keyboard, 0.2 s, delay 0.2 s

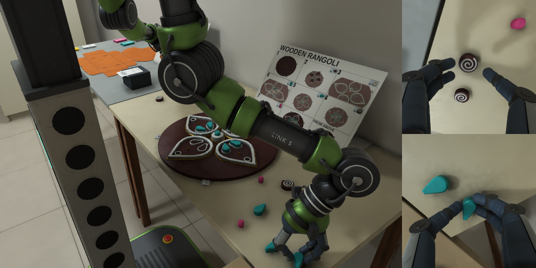R 184 576 412, 0 100 0, 100 0 6, 15, tips 0 -18 145, 12 14 146, -12 16 147. L -161 552 1323, 0 100 0, 82 0 -57, 42, tips 0 30 145, 12 -29 147, -12 -29 147. Base. Camera 598, -2 53 85, 100 5 0

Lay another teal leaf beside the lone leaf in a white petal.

R> a4 r26 w31 k1 e3 l5 x15
